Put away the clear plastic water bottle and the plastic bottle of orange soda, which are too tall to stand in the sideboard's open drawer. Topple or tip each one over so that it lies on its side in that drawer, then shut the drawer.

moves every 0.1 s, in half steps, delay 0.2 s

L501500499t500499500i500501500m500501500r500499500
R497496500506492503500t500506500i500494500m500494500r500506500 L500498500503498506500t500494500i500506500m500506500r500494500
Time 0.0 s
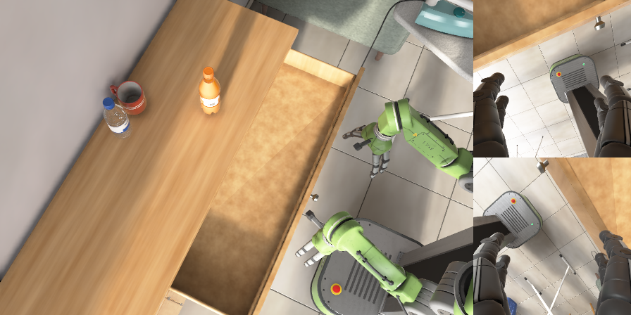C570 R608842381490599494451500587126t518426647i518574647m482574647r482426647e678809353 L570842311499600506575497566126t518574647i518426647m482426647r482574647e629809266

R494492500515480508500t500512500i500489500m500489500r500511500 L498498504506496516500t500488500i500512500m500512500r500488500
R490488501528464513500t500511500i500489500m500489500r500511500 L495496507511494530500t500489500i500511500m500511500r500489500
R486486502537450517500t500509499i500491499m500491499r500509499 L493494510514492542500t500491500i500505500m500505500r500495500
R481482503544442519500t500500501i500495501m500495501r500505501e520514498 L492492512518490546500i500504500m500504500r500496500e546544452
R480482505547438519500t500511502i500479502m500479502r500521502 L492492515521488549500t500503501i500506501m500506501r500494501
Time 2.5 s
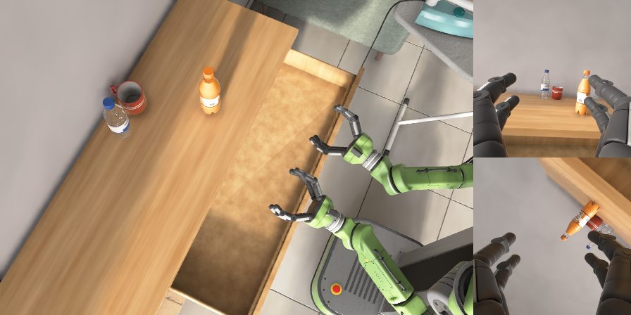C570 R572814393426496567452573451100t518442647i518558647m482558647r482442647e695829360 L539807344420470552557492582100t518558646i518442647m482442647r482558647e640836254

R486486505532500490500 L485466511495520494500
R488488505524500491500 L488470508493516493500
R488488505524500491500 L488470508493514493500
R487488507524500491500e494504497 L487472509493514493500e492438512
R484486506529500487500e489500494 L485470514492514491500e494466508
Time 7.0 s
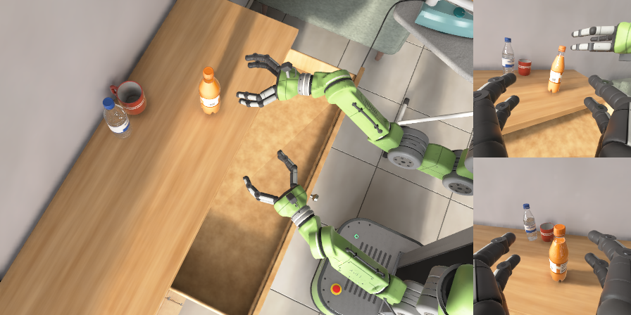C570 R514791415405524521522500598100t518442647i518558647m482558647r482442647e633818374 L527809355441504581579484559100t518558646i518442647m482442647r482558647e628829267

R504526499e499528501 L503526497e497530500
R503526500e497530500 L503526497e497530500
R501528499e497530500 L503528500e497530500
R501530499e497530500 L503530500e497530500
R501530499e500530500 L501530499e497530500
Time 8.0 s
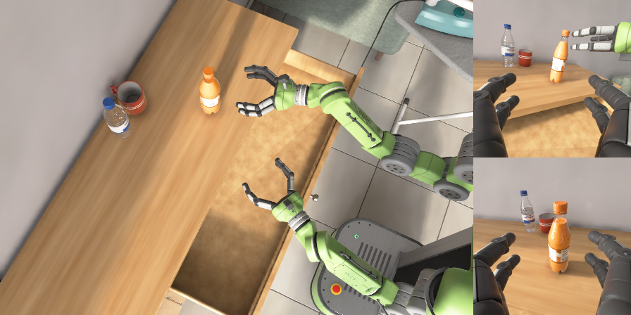C570 R514806415405524521521500598100t518442647i518558647m482558647r482442647e633832374 L527824355441504581579484559100t518558646i518442647m482442647r482558647e628843267

R504526499e499528501 L501526499e497528500
R501528499e499528501 L503528500e497528500
R501526499e497526500 L503526500e497528500
R501524499e497526500 L501524499e497526500
R503524500e499526501 L503524497e497526500
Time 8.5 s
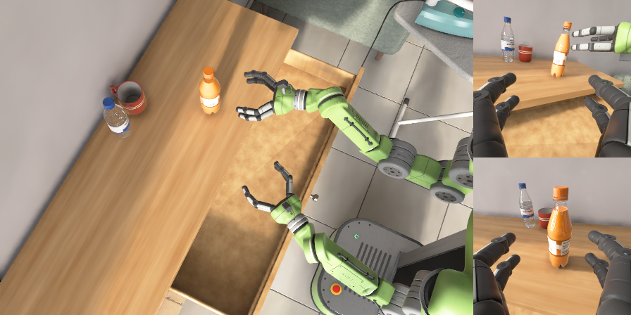C570 R514814415405524521521500598100t518442647i518558647m482558647r482442647e633840374 L527832355441504581579484559100t518558646i518442647m482442647r482558647e628851267

R501524499e499526501 L503524497e497526500
R501524499e499526501 L501526499e497526500
R501524499e497526500 L501524499e497526500
R503526500e500526500 L501524499e497526500
R503524500e500526500 L503524500e497526500
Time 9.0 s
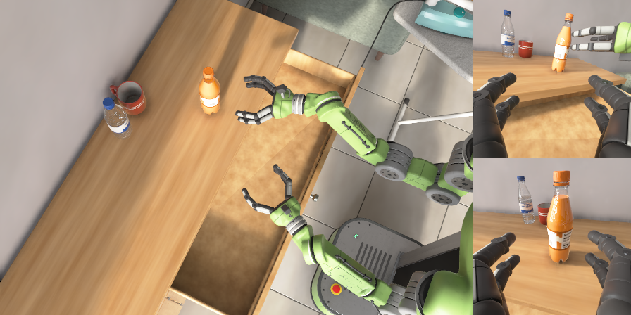C570 R514820415405524521521500598100t518442647i518558647m482558647r482442647e633846374 L527838355441504581579484559100t518558646i518442647m482442647r482558647e628857267

R501518499e497522500 L503520500e496524501
R501508499e494516503 Le496518501
Re499506501
Re499502501 L501498499e497502500
Le499500501
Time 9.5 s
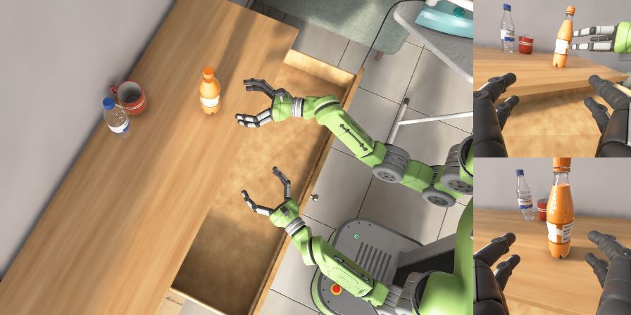C570 R514825415405524521521500598100t518442647i518558647m482558647r482442647e632852375 L527842355441504581579484559100t518558646i518442647m482442647r482558647e628863267

hold
R501500499t500504500i500499500m500499500r500501500
R487504504500504500500t500507500i500496500m500496500r500504500
R467508511500508500500
R444514522500512500500t500503500i500496500m500496500r500504500
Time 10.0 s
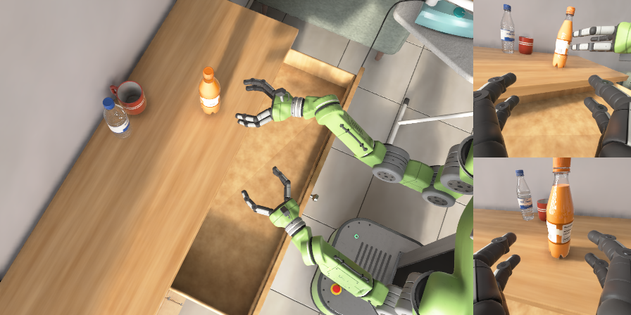C570 R514825415405524522522500597095t518446647i518556647m482556647r482444647e631852375 L527842355441504581579484559100t518558646i518442647m482442647r482558647e628863267

R428518528500516500500i500496500m500496500r500504500
R425520528500516500500i500496500m500496500r500504500
R431518525501512501500t500501500i500496500m500496500r500504500
R441514522501508501500t500499500i500498500m500498500r500502500
R452510519t500508501i500486500m500486500r500514500
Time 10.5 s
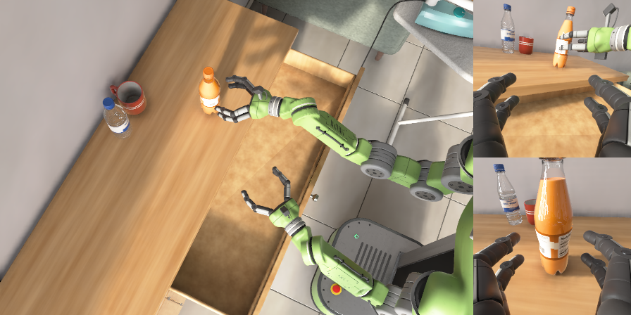C570 R496830422409525532533500594085t518449646i518550647m482550647r482450647e619847377 L527842355441504580579484559100t518558646i518442647m482442647r482558647e628863267

R463508515t500502500i500497500m500497500r500503500
R473508512t500506500i500494500m500494500r500506500
R486504505t500508500i500493500m500493500r500507500
R496500501t500509500i500488500m500488500r500512500
Rt500509500i500488500m500488500r500512500
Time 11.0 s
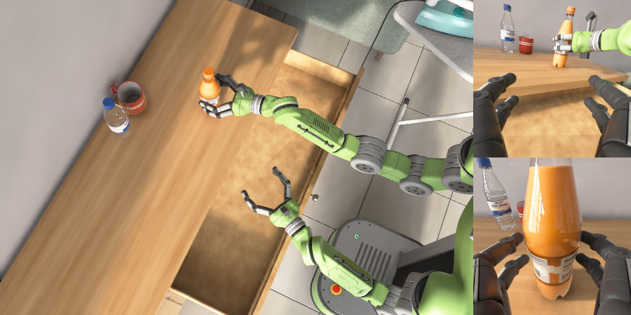C570 R487832426409524534535500594068t518457647i518541647m482541647r482459647e612843379 L527842355441504581579484559100t518558646i518442647m482442647r482558647e628863267

Rt500511500i500495500m500500499r500505500
Rt500506499i500490498m500489498r500512498
Rt500515496i500473492m500472492r500528492
Rt500525491i500457482m500456483r500541483
R503496497t500527491i500457482m500456482r500543482
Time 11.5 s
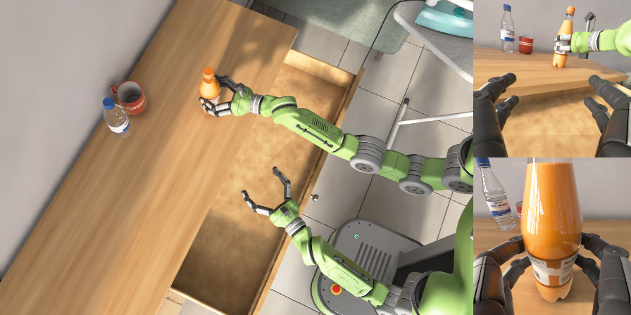C570 R486832426409524534535500594052t518466647i518534647m482536647r482466647e612843379 L527842355441504581579484559100t518558646i518442647m482442647r482558647e628863267

R504496496
hold
hold
hold
R509490498
R516482494
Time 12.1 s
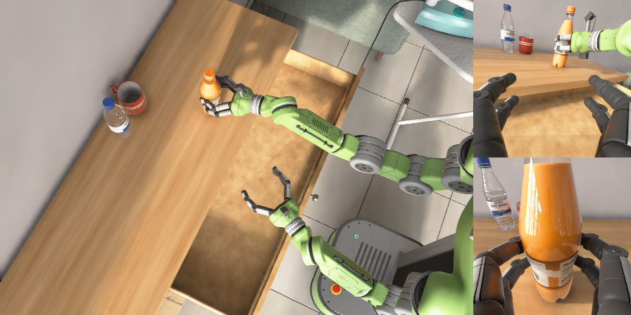C570 R487832426409524534535500594049t518467646i518532646m482534646r482467646e612843379 L527842355441504581579484559100t518558646i518442647m482442647r482558647e628863267

R529472487
R539466480496500498500
R545464472492498494500
R543466464486494491500
R534474458482492486500
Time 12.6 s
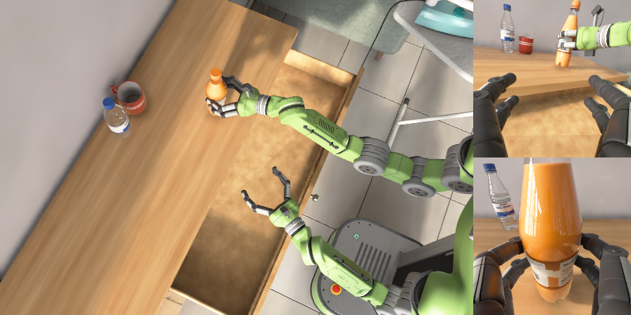C570 R494827422409527533534502594049t518467646i518532646m482534646r482467646e616843377 L527842355441504581579484559100t518558646i518442647m482442647r482558647e628863267

R525482456478490482500
R516486453473490479500
R512488451471490478500
R511490447471488478500
R511492444471488478500
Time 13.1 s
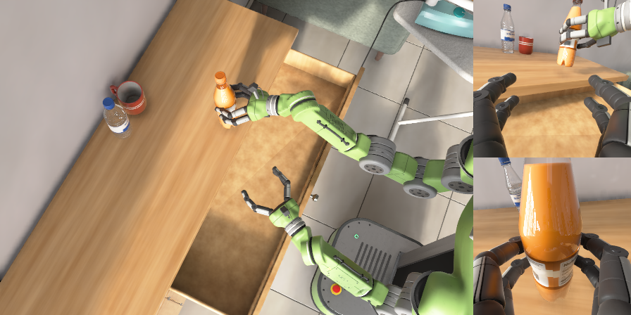C570 R499825412412544520529515595049t518467646i518532646m482534646r482467646e617837376 L527842355441504581579484559100t518558646i518442647m482442647r482558647e628863267

R510494442470488479500
R508498441470488479500
R508500441471488478500
R508502441471490478500e477466502
R510508442474490480500e477482502
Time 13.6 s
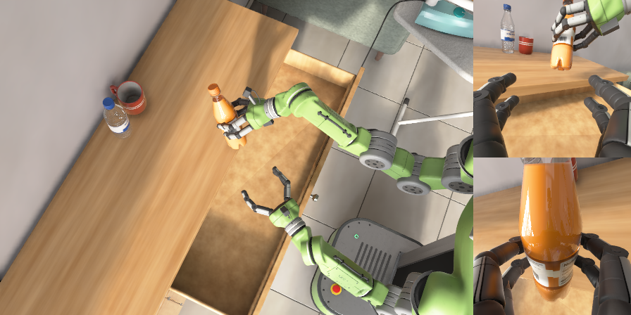C570 R501825395423563496524535590049t518467646i518532646m482534646r482467646e614823376 L527842355441504581579484559100t518558646i518442647m482442647r482558647e628863267

R512512445478490482500e485494498
R518516451484492488500e493508495 Le499498501
R521518461489496491500e503516492
R522520471493498495500
R519514480
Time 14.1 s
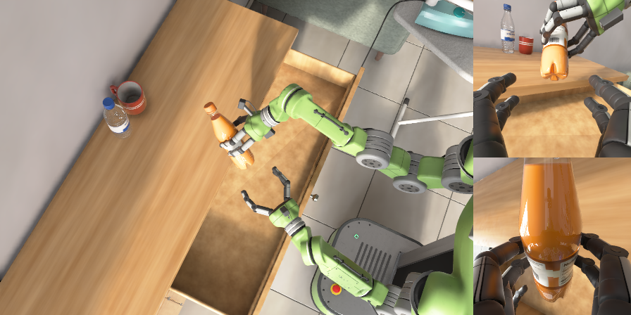C570 R505830382433571480524547585049t518467646i518532646m482534646r482467646e611823375 L527842355441504581579484559100t518558646i518442647m482442647r482558647e628863267

R512508489
hold
hold
hold
hold
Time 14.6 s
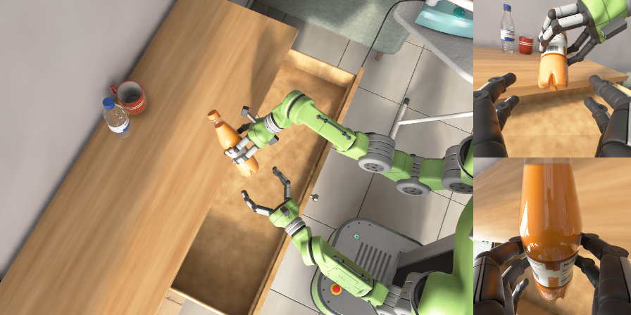C570 R507833380433571478524548584049t518467646i518532646m482534646r482467646e613826374 L527842355441504581579484559100t518558646i518442647m482442647r482558647e628863267

hold
hold
hold
R506496500
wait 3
L492500515t500493500i500504500m500504500r500496500
L480500532
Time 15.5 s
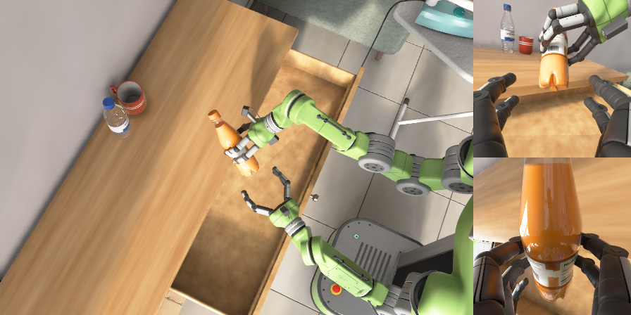C570 R507833380433571478524548584049t518467646i518532646m482534646r482467646e613826374 L527842355441504581579484559100t518558646i518442647m482442647r482558647e628863267

L470500547i500504500m500504500r500496500
L465500551t500499500i500504500m500504500r500496500
L470500547i500504500m500504500r500496500
L474500537t500497500i500507500m500507500r500493500
L482498528t500491500i500511500m500511500r500489500
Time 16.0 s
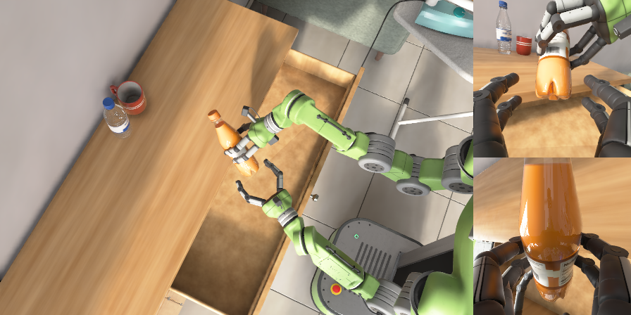C570 R507833380433571478524548584049t518467646i518532646m482534646r482467646e613826374 L520843365441504581579484559088t518551647i518448647m482448647r482552647e618862274

L488498519t500490500i500512500m500512500r500488500
L495498510t500492500i500512500m500512500r500488500
Lt500495500i500512500m500512500r500488500
Lt500494500i500511500m500511500r500500499
Lt500490500i500500499m500505500r500502500
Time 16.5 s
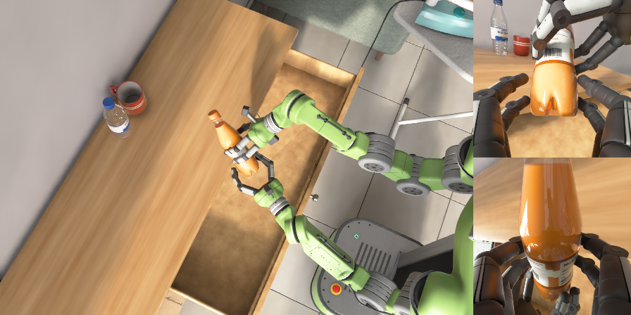C570 R507833380433571478524548584049t518467646i518532646m482534646r482467647e613826374 L516843371441504581579484559062t518541647i518463647m482463647r482538647e614862277

Lt500494499i500509498m500507498r500489498
Lt500483496i500525493m500523493r500470493
R501498499t500514497i500478494m500477494r500523494 Lt500472492i500541485m500539484r500459486
Rt500499500i500499500m500500501r500501500 Lt500469491i500544482m500542482r500457484
Ri500501500m500501500r500499500 Lt500470491
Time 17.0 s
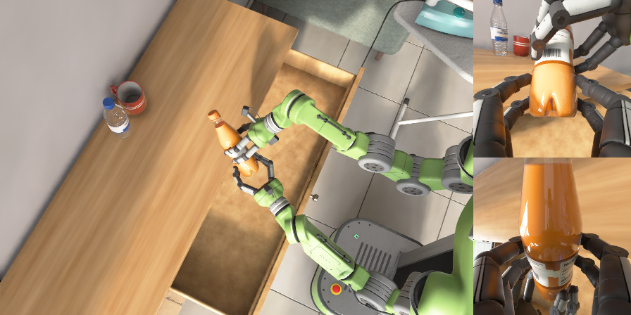C570 R507833380433571478524548584049t518467646i518532646m482534646r482467647e613826374 L516843371441504581579484559055t519537646i518466646m482468646r482536646e614862277

Rt500499500m500501500r500499500
R504496499t500498500i500500499m500501500r500499500
Rt500497500i500500499m500501500r500498500
Rt500492500i500507500m500508500r500491500
Rt500487500i500514500m500515499r500487500
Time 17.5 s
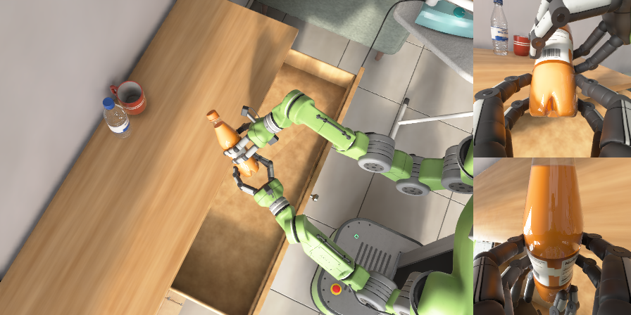C570 R507833380433571478524548584058t518464646i518538646m482537647r482464647e613826374 L516844371441504581579484559054t519537646i518467646m482469646r482535646e614862277

Rt500487500i500517499m500514499r500487499
Ri500510500m500507500r500492500
Rt500497500i500502500r500496500
Ri500498500
R510492502
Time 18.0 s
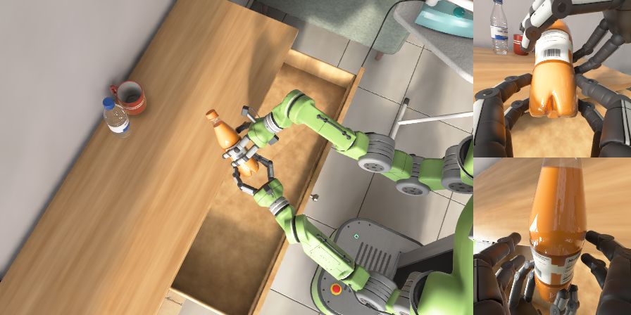C570 R507833380433571478524548584088t518449646i518553646m482552647r482449647e613826374 L516844371441505581579484559054t519537646i518467646m482469645r482535646e614862277

R521478505
R536462510
R546450515501500501500 L501494499500500503500
R547448519506500503500t500494500i500505500m500505500r500494500 L499492496497500506500m500539484
R540452520510502507500t500493500i500506500m500507500r500493500 L491490490491498508500
R526464522516504512500r500494500 L479484484483496511500
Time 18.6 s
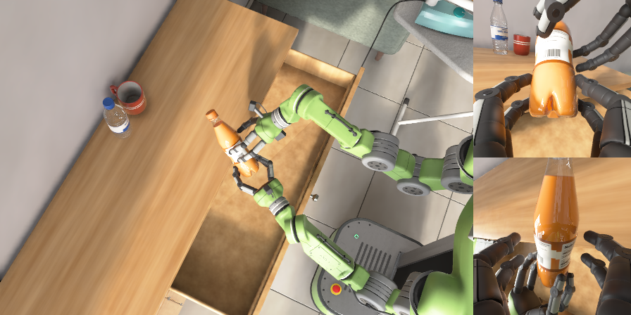C570 R514825382432571479524548585087t518449646i518552646m482552647r482449647e618823375 L516843371441505581579485559054t519537646i518467646m482469645r482535646e614861277

R509476524521504516500 L467478476472494514500
R493488525525504521500t500499500 L459470473465492518500
R485494525526506522500 L453470467459490521500
R481500523527506524500 L451466464457490524500
R476500522529506525500 L451466464457490524500
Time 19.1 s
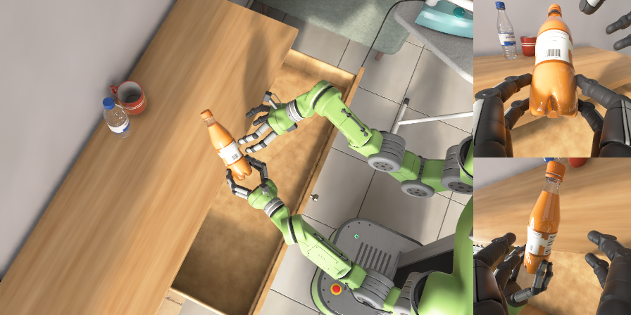C570 R516818389423563492521536591099t518442646i518557646m482558647r482442647e621829374 L508840365436517575577508563054t519537646i518467646m482470645r482535646e608856280

R468506518527506524500 L450466467457490524500
R458510517527506524500 L450468467457490524500
R451516515526506522500 L449470468457492524500
R447518513526506522500 L446472468457492524500
R446516509525504521500 L443474471457490524500
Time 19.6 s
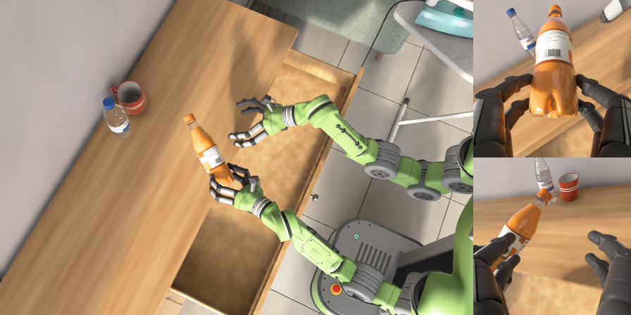C570 R507819395412546510520518596099t518442646i518557646m482558647r482442647e620840371 L494833356426531560566548557054t519537646i518467646m482470645r482535646e598849285

R449516509522504521500 L439480472458490525500
R457514507518504519500 L435484476458490525500
R467514506514504515500 L429488479458490525500
R480506505509502510500 L427490480457490524500
R493500501505502506500 L426490478457490524500
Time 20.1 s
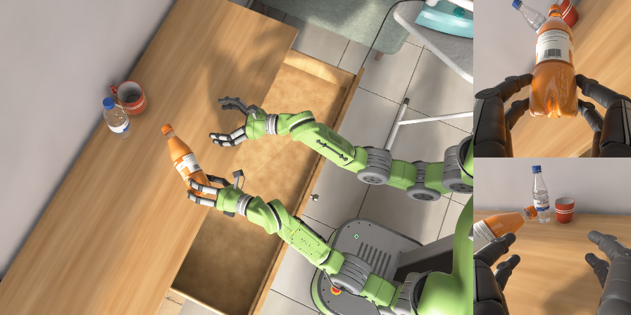C570 R493823398406528520522503598099t518442646i518557646m482558647r482442647e616846370 L476829349415536540550579535054t519537646i518467646m482470645r482535646e588843291

L426490478458490525500
L427492480458492525500i501542482m501539485r501459485
L427494483459492524500i501542482m501539485r501459485
L428494487459492524500i501542482m501539485r501459485
L435498494465494521500i501542482m501539485r501459485
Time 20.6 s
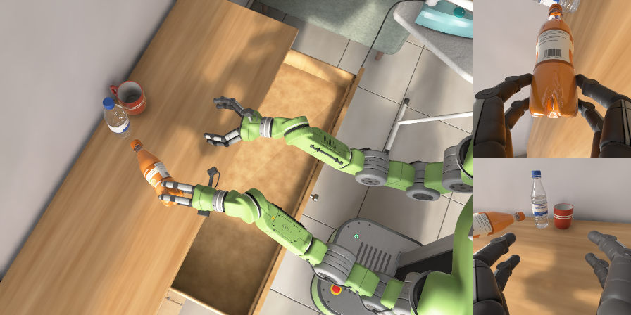C570 R491824398406524522523500597099t518442646i518557646m482558647r482442647e616847369 L456828343407530519531595502054t519537646i518467646m482470646r482535646e576838296

L444502507475496517500t499470491i501542482m501539485r501459485
L455506522484498512500i501543482m501539485r501459485
L464510538491502508500i501542482m501539485r501459485
L471516548497504506500i501542482m501539485r501459485
L472518553503504503500i501542482m501539485r501459485
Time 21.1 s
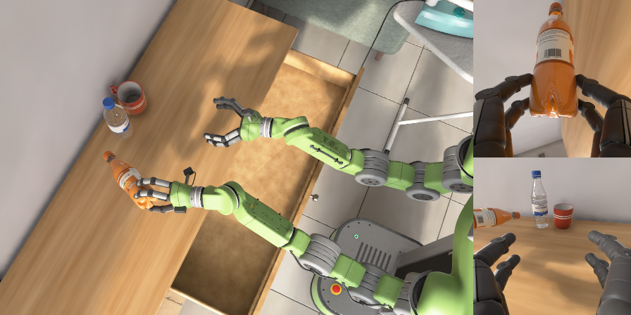C570 R491824398406524522523500597099t518442646i518557646m482558647r482442647e616847369 L439828344403522508519596478054t519537646i518467646m482470646r482535646e566832302

L475516553503506503500i501542482m501539485r501459485
L477514551i501542482m501539485r501459485
L481514544i501542482m501539485r501459485
L489508535504504502500i501542482m501539485r501459485
L498504521i501542482m501539485r501459485
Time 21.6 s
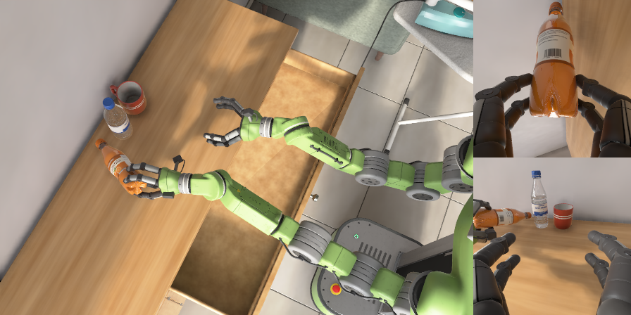C570 R491824399406524522523500597099t518442646i518557646m482558647r482442647e616847369 L431833355403520510517596476054t519537646i518467646m482470646r482535646e559826309

Li501542482m502539485r502459485
L508498500i502542482m502539485r502459485
Li502542482m502539485r502459485
Li502542482m502539485r502459485
Li502542482m502539485r502459484
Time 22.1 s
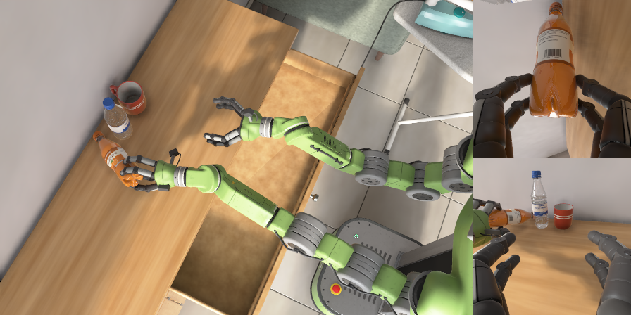C570 R491824398406524522523500597099t518442646i518557646m482558647r482442647e616847369 L429835360403520512517596477054t519537646i518467646m482470646r482535646e556820312

Li502542482m502539485r502459484
L504494496503504503500i502542482m502539485r502459485
L500494494503510503500i502542482m502539485r502459485
L496496493501514501500i502542482m502539485r502459484e489502483
L493496493501518501500i502542482m502539485r502459484e487500480
L495496494503520500500i502542482m502539485r502459484e487498477
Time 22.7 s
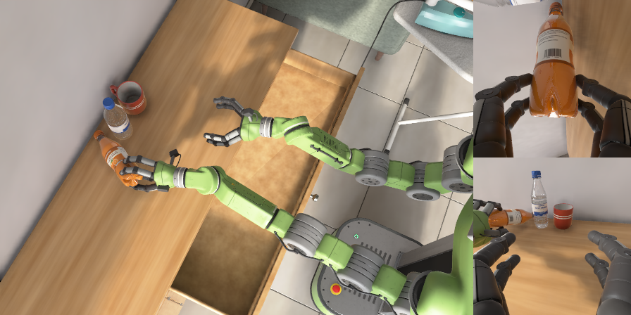C570 R491824399406524522523500597099t518442646i518557646m482558647r482442647e616848369 L428835361403520516516596477054t519537646i518467646m482470646r482535646e555820310

Re487514504 L496494493504522502500i502542482m502539485r502459484e488488475
L500494492503522503500i502542482m502539485r502459484e484480477
Re488512505 L503496492501522501500i502542482m502539485r502459484e487470477
Re494504503 L505490490501522501500i502542482m502539485r502459484e487470477
L506494489501520501500i502542482m502539485r502459484e487496477
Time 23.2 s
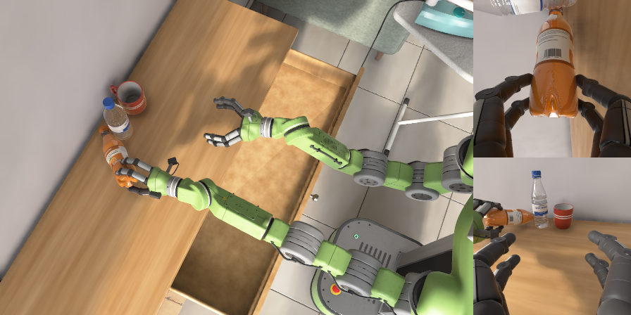C570 R491824399405524522523500597099t518442646i518557646m482558647r482442647e615849370 L425836360408520533512596474054t519537646i518467646m482470646r482535646e553815304

L506492492503522503500i502542481m502538485r502459484
L509494498503524500500i502542481m502539485r502459484
L514492501503524500500i502542481m502539485r502459484
L518492502501522501500i502542481m502539485r502459484
L528494504503522503500i502542481m502538485r502459484
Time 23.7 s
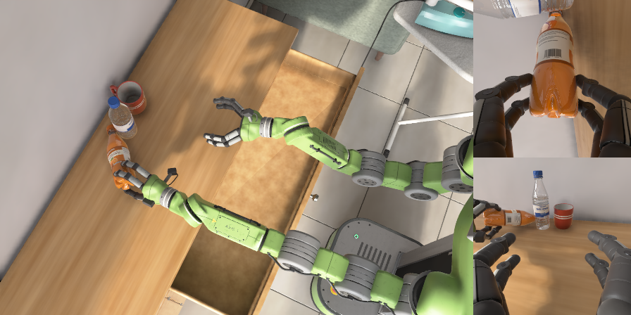C570 R491824398405524522523500597099t518442646i518557646m482558647r482442647e614850370 L425836359416520549507596472054t519537646i518467646m482470646r482535646e550820298

L536492507504520502500i502542481m502538485r502459484
L546494506503514500500t499469490i502542481m502538485r502459484
L552492504501508501500i502542482m502539486r502459485
L558496504t499470491i502543482m502539486r502459485
L556496505i502543482m502539486r502459485
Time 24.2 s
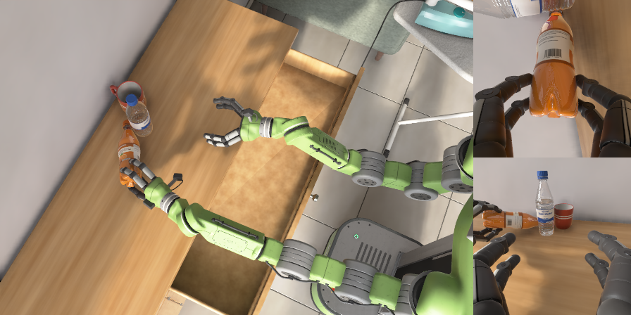C570 R491824398406524522523500597099t518442646i518557646m482558647r482442647e614850370 L432835361423520561503596472054t519537646i518467646m482470646r482535646e553834295

L556496505503502500500i502543481m502539485r502459484
L556494505i502543482m502539485r502459485
L554494505i502542481m502539485r502459484
L551494505i502542481m502539485r502459484
L542496505i502542481m502539485r502459484
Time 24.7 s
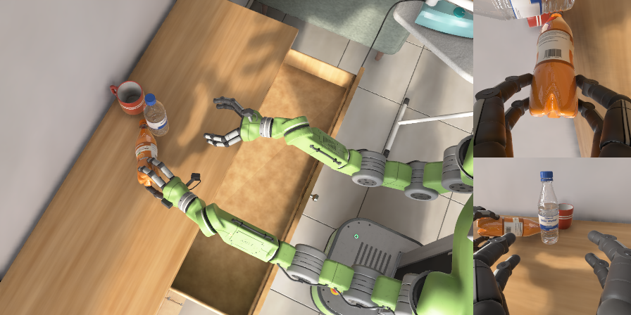C570 R491824398406524522523500597099t518442646i518557646m482558647r482442647e614850370 L444835362424520561502596472054t518537646i518467647m482470646r482535646e561844295

L532496503i502542481m502539485r502459484
L520494501i502542481m502539485r502459484
L508494500i502543481m502539485r502459484
L503496500503502500500i502542481m502539485r502459484
Li502542481m502539485r502459484
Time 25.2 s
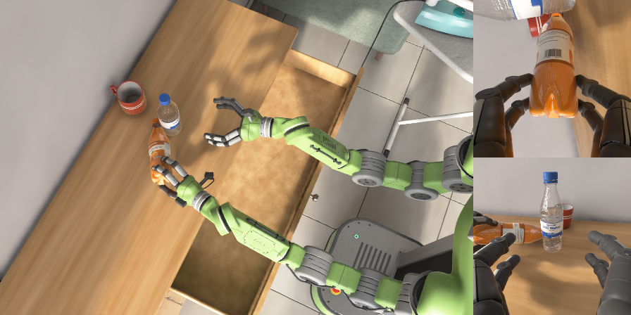C570 R491824398406524522523500597099t518442646i518557646m482558647r482442647e614850370 L453835362424520561502596472054t518537646i518467646m482470646r482535646e567850295

Li502542481m502539485r502459484
Li502543481m502539485r502459484
Li502543481m502539485r502459484
L507494499i502542481m502539485r502459484
L510492499i502542481m502539485r502459484
Li502542481m502539485r502459484
L506492500503502500500i502542481m502539485r502459484
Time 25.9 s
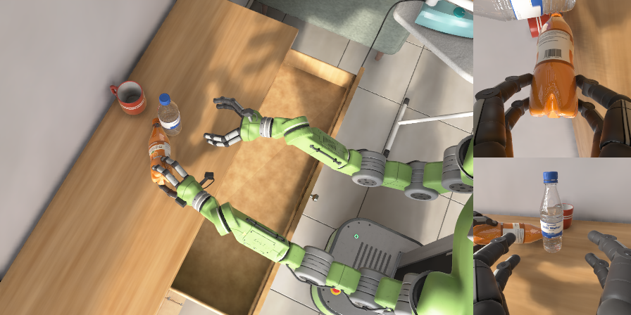C570 R491824398406524522523500597099t518442646i518557646m482558647r482442647e614850370 L453835363424520562502596472054t518537646i518467646m482470646r482535646e567850294

Li502543481m502539485r502459484
Li502542481m502539485r502459484
Li502542481m502539485r502459484
R500498500t500504500i500496500m500497500r500503500 L504494499i502543481m502539485r502459484
R487502504t500506500i500494500m500496500r500504500 L499492490i502543481m502539485r502459484
R469506507i500494500m500496500r500504500 L493488477i502542481m502539485r502459484
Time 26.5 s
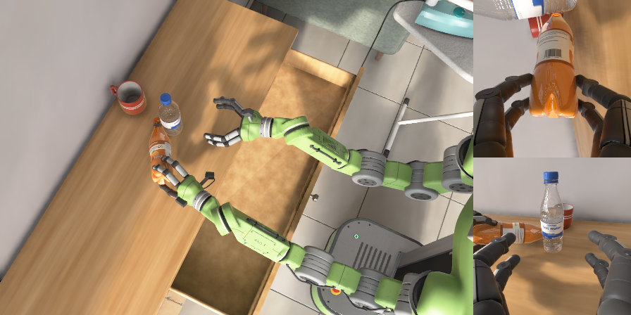C570 R491824398406524522523500597099t518442646i518557646m482558647r482442647e614850370 L453835363424520562502596472054t518537646i518467646m482470646r482535646e567850294

R449510512501500501500i500495500m500496500r500504500 L488482457i502543481m502539485r502459484
R436514513t500501500m500495500r500505500 L489478437i502543481m502539485r502459484
R430516515501500504500t500501500 L499472416503500497500i502542481m502539485r502459484
R431514514t500503500m500497500r500503500 L515472410502502493500i502543481m502539485r502459484
R436512516t500502500i500494500m500496500r500504500 L538474414502504485500i502542481m502539485r502459484
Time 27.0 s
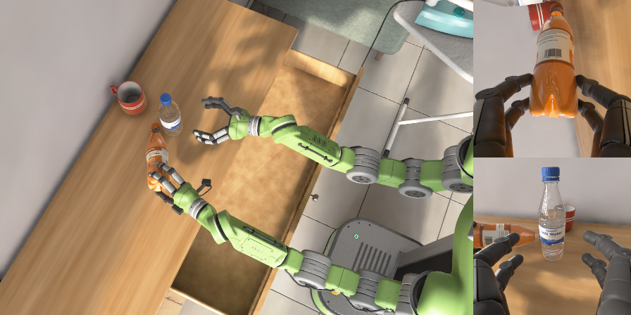C570 R479827401405524522523500597086t518448646i518550646m482551647r482449647e605844372 L450832353424520562502596472054t518537646i518467646m482469646r482535646e565850288

R440510514500500503500t500509501i500484500m500485500r500515500 L557480426502504476500i502543481m502539485r502459484
R444512516t500501500i500498500m500497500r500503500 L574486435500504467500i502543481m502539485r502459484
R451510512t500501500i500499500m500499500r500501500 L583492446500506462500i502543481m502538485r502459484
R463506510t500504500i500497501m500498500r500502500 L587494447500506459500i502542481m502539485r502459484
R474504507t500510500i500489500m500490500r500510500 L587496447500506459500i502543481m502539485r502459485
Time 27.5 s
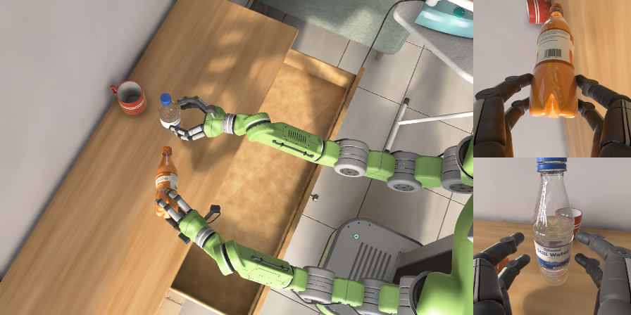C570 R461831405405522522523500597072t518453647i518542646m482543647r482458647e594832374 L462829332431534564520594471054t518537646i518467646m482470646r482535646e570849279

R490502504t500511500i500488500m500488500r500512500 L587494447500508459500i502543481m502538485r502459485
Rt500512500i500501500m500501500r500511500 L587496447500508459500i502543481m502538486r502459485e510476472
Rt500501499i500498499m500498499r500503499 L584498447500508459500i502543481m502538486r502459485
R506498500t500510497i500478494m500478495r500519495 L579502450499506457500i502543481m502538486r502459485
Rt500520494i500459486m500459487r500533489 L566510456499506457500i502543481m502538486r502459485
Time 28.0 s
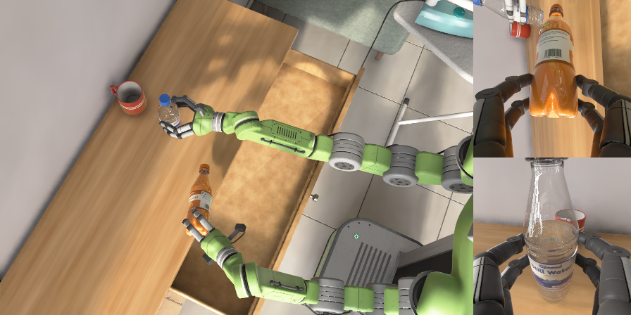C570 R456832406405522522523500597057t518466647i518538647m482540647r482464647e591826375 L485829319450555567549581469054t518537646i518467646m482469646r482535646e575844271

Rt500528491i500455482m500454482r500543483 L553520463499508457500i502543481m502538486r502459485
Ri500457483m500456483r500544483 L537530469499508457500i502543481m502539486r502459485
R504498499 L525536474499506457500t500469490i502543481m502538485r502459485
L518542478499506457500i502543481m502538485r502459485
R507496499 L515544478500506459500i502543481m502538486r502459485
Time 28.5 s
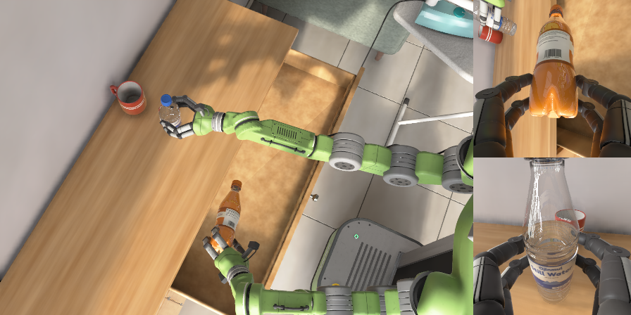C570 R456832406405522522523500597051t518466646i518533646m482536646r482464646e591826375 L498834309474569568571561465054t518537646i518467646m482469646r482535646e577836267

R513490499 L514544479500506459500i502543481m502538486r502459485
R523482495 L515548481500506459500i502543481m502538486r502459485e468482494
R541470495501498499500 L512560484500506462500i502543481m502538486r502459485
R561464493503496497500 L508576488500504467500i502543481m502539486r502459485
R582462492506494492500 L507590493500504470500i502543481m502539486r502459485
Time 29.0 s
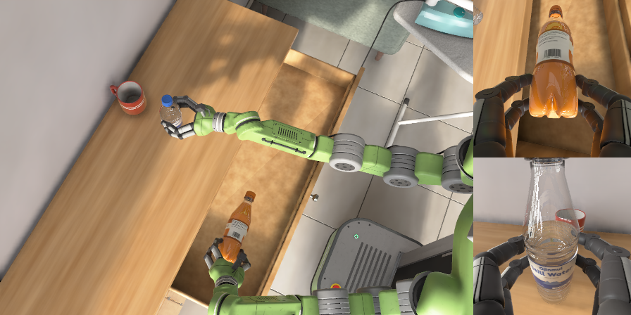C570 R458831406405522522523500597051t518466646i518533646m482536646r482465646e594830375 L502848303507574567587529460054t519537646i518467646m482469646r482535646e570828265

R597470493511490485500 L506598497501504475500i502543481m502538486r502459485
R602476499514486479500 L504596499501502483500i502543481m502538486r502459485
R603486503517482474500 L503590500500500489500i502543481m502538486r502459485
R605488505517480471500 L504574502i502543481m502539486r502459485
R606490506518480470500 L503554500i502543481m502538486r502459485
